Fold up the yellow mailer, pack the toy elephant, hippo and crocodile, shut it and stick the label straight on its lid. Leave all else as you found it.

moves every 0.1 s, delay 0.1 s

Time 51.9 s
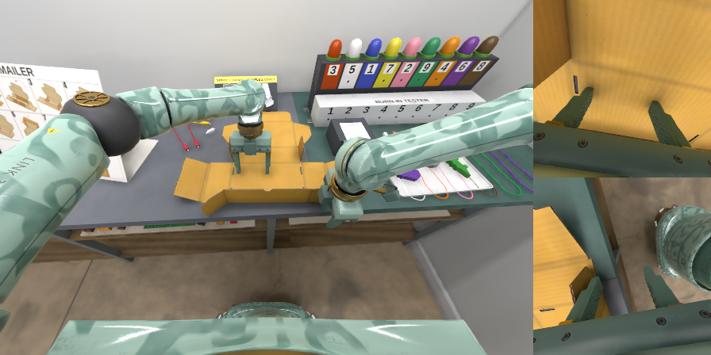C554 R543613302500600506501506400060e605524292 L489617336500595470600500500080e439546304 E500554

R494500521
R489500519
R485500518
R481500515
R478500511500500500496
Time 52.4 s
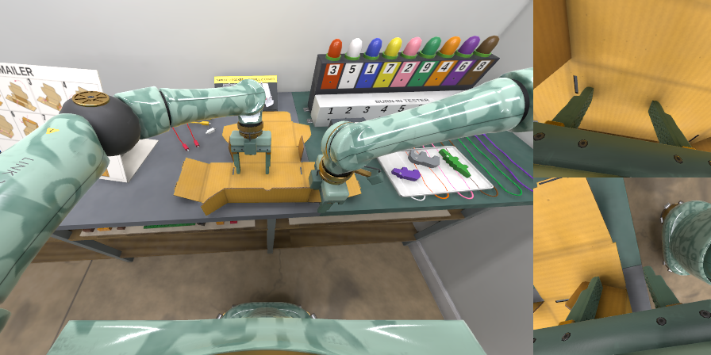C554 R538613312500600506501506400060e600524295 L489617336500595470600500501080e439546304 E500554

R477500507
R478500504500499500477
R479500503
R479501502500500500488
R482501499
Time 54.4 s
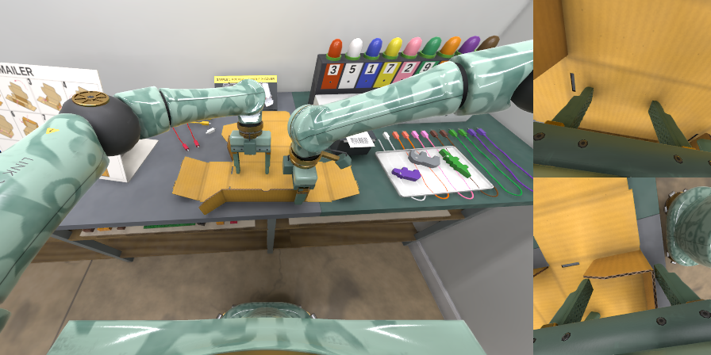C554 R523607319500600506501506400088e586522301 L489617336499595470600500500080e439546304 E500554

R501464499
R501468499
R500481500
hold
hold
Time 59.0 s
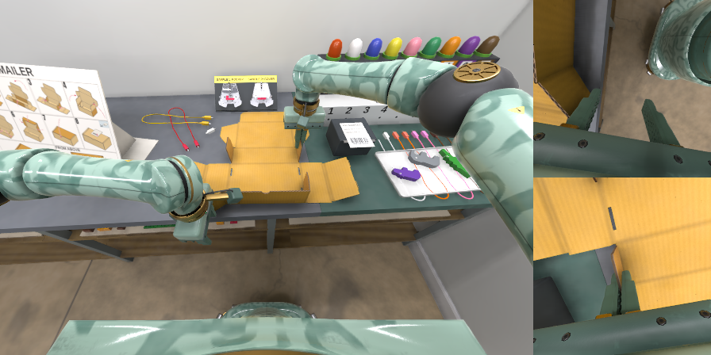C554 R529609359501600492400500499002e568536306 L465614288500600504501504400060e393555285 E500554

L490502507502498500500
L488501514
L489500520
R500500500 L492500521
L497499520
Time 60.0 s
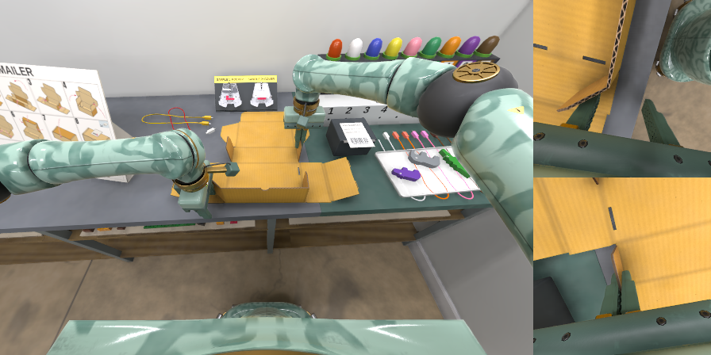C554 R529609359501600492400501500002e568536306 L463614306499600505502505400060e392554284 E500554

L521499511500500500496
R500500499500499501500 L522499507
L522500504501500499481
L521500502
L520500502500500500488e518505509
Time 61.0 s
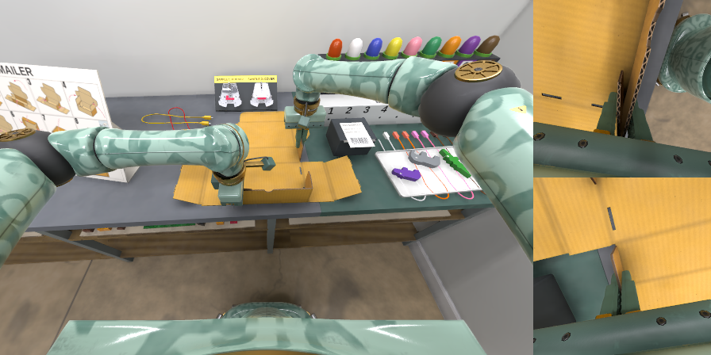C554 R530609359502600493400502498002e568536306 L481614309499600505503505400009e410556295 E500554

hold
L502499504
L500499510500500500523
L497498515
L493499515501501500533
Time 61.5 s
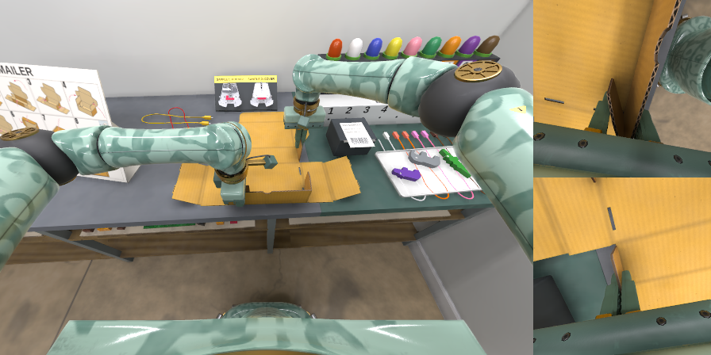C554 R529609359501600492400500498002e568536306 L482614311499600505503505400033e411556296 E500554

L491499513
L491498510500500500528
L495493504
L498487498
L500476496
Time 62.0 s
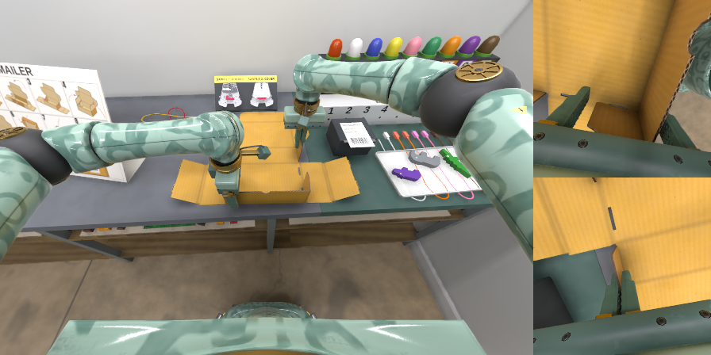C554 R529609359500600492400500499002e568536306 L479612316500600505503505400088e409555295 E500554

L500466496
L500463498
L500468499500499500460
L499480501500497500460
L498492503499494500460
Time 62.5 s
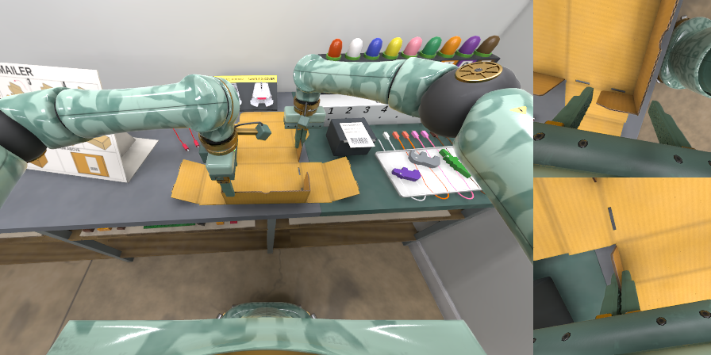C554 R529609359500600492400500499002e568536306 L478596315500600506504506400064e408543297 E500554

L498498506499491500479
L497499508499488501500
L496499510498485501500
L496498511498482501500
L496497512498482501500e503497501
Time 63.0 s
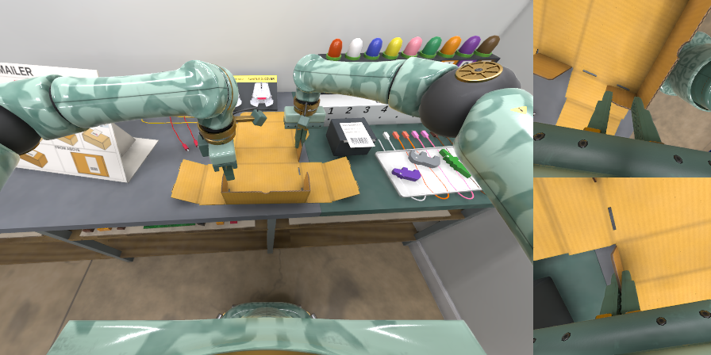C554 R529609359500600492400500499002e568536306 L477594319498600503526503403029e409539297 E500554

L496498512498482501500
L496499512499481500500
L496498512499481500500
R500499499503500500500 L496498512498482501500
R500498498506500500500 L497498512498482501500
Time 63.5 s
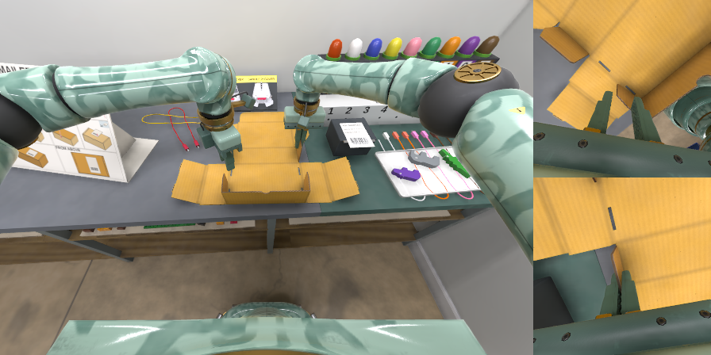C554 R529609359500600492400500499002e568537306 L474594326496600498558501418029e410537298 E500554

R501496496511500500500 L497498511499481501500
R501495495515500500500 L496498512499481501500
R501495494516500500500 L496498513498482501500
R501495493517500500500 L497499514498482501500
R501495493519499501500e519482493 L497499514498482500500
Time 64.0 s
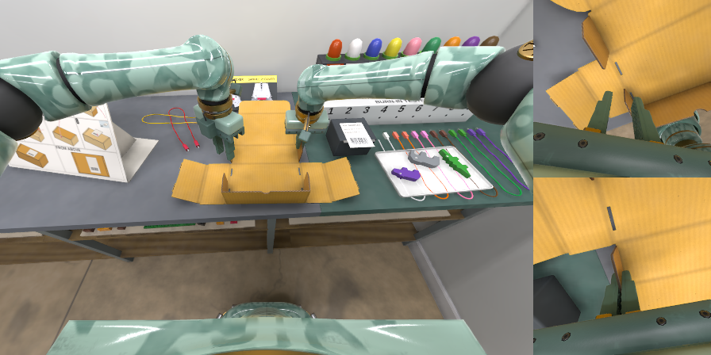C554 R530607357500599516400500500002e579529304 L472593333496600493583499444029e413534299 E500554

R501495493519499501500e515483493 L497499514499482500500
R501496492519499500500 L497499514499481501500
R500497492519500500500 L497499515498481501500
R500498492518500500500 L497500514498482501500
R500499493516499500500 L497500513499483501500
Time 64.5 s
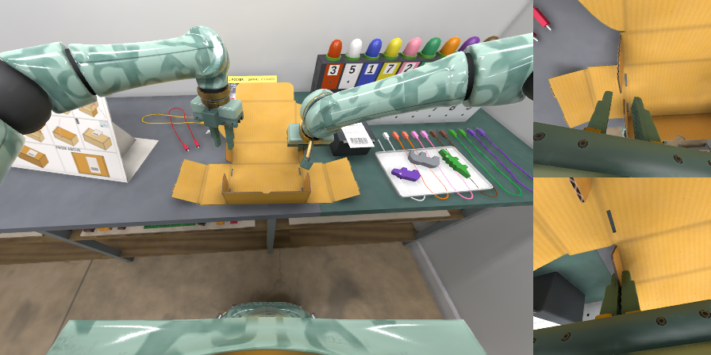C554 R530604352499587549400499499002e587522301 L470593341498599488597499476029e417532300 E500554

R501499495514499500500 L497499512499484500500
R501500496510500500500 L498499510499487500500
R500500499506500500500 L499500507499490501500
L499500505500493501500
hold
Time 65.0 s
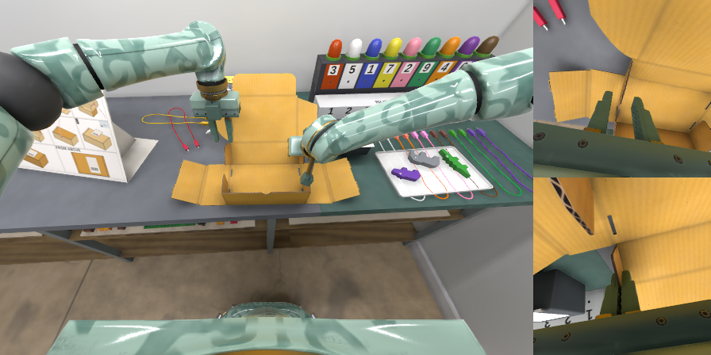C554 R529604350497577563400498498002e589523300 L469593347500599486600500501029e420531301 E500554

hold
R501501501
hold
L500501500
L501507499
L501515497
L501523495
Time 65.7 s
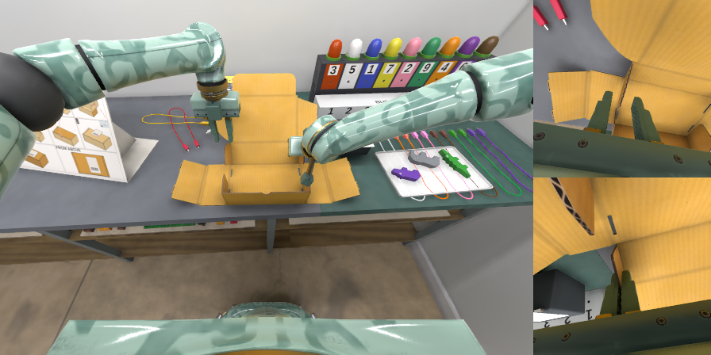C554 R529604350497577564400498498002e590523300 L469595347500599486600500503029e421533301 E500554

L501526495
L501523496
L501517497500499500472
L502509498
hold
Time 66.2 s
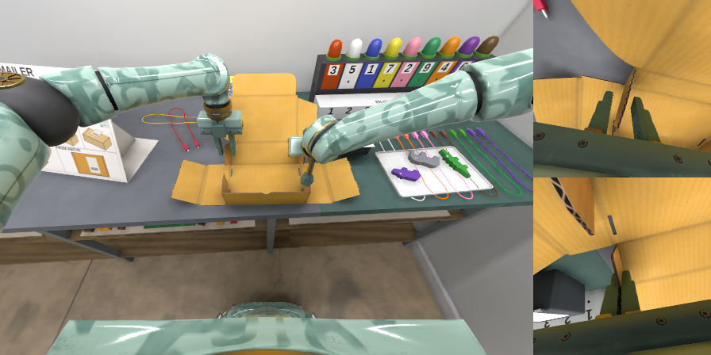C554 R529604350497577564400498498002e590523300 L470607345500599486600500503014e420539301 E500554

L500501500500500500500
R502501502501501499524
hold
hold
hold
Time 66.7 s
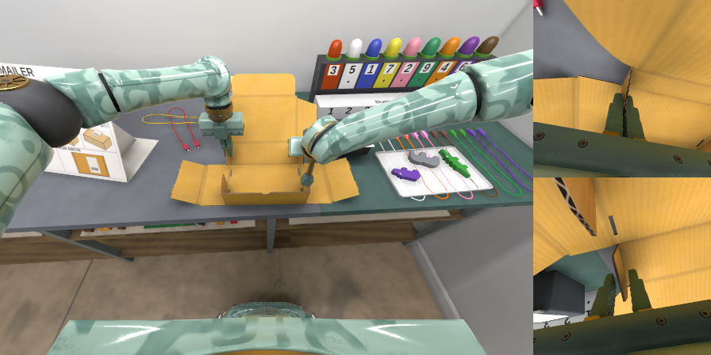C554 R529604350497577564400498498026e590524300 L470607345501599486600500503002e421539302 E500554

R500498499
R501493495
R502487490e500488497
R503481484
R507479480499500499504 L500501499
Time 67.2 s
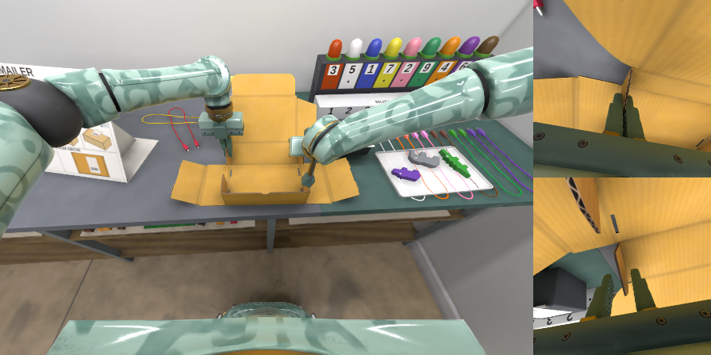C554 R530601348497576564400498498026e590521299 L470607345500599485600500503002e421539302 E500554

R515483478498500500500 L500501498504500500500
R523490478496499502500 L500501497507500500500
R533497479493497503500e546507474 L500501496511500500500
R542502482492497503477e555518466 L500502494515500501500
R547507489494497502500e554526461 L500502493518500501500
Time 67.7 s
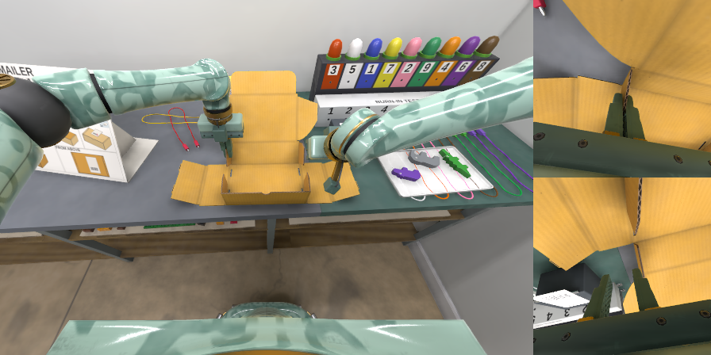C554 R540594336494580560400496496030e605516290 L471607344500600495600500503002e417538300 E500554

R548510497495498502500 L499503493518500500500
R547511502496498501500e535521462 L499504493518500500500
R545511504496498501500e529520464 L499504492519500501500
R537511504497499501500 L500505492518500501500
R528512504498500501500 L500505493517500501500
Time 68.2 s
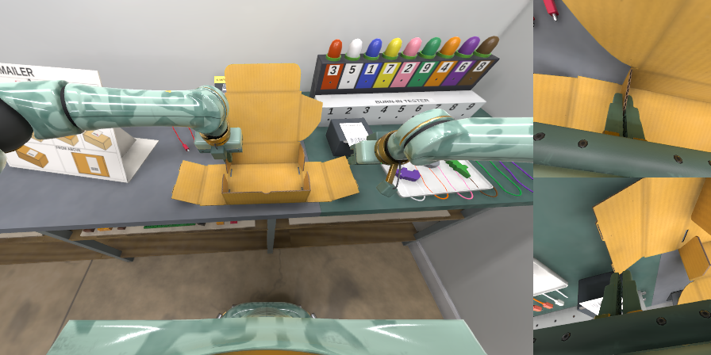C554 R565599335489585551401492492004e628529270 L471608340499596529600500503002e407537296 E500554

R516517503499500500500 L499505494516500500500
R507522501 L499505495514500500500
R502521500 L500504497510500500500
R501516500 L500503498507500500500
R500509500
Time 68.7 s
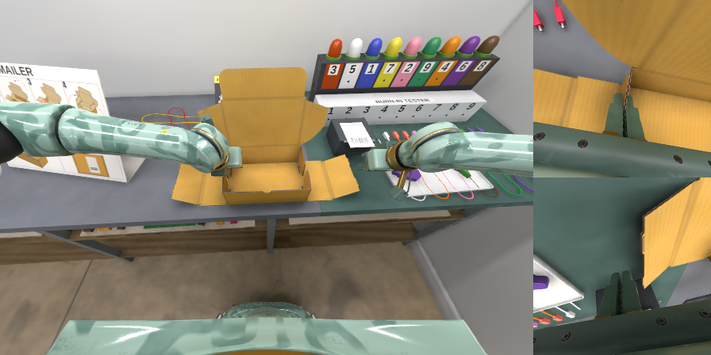C554 R574609336488586549401491492004e631534266 L471609338498584555600500503002e404541295 E500554

hold
hold
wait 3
R500499499
hold
hold
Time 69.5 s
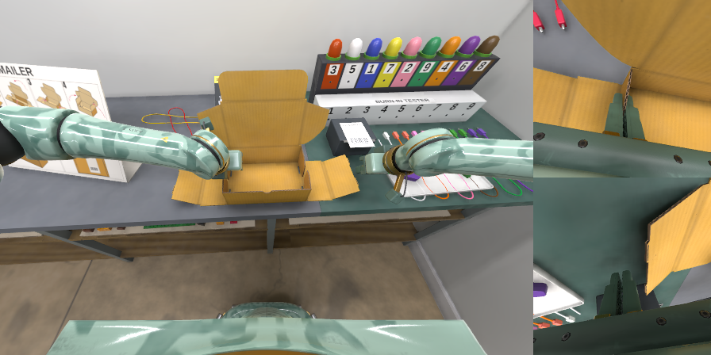C554 R574611335488586549401491492004e630535267 L471609337498582557600500503002e404542295 E500554

hold
R489504504500498500500
R480508508500497501500
R483503507500496503500 L500502500
R491496502500496505500
R493493499499496507500
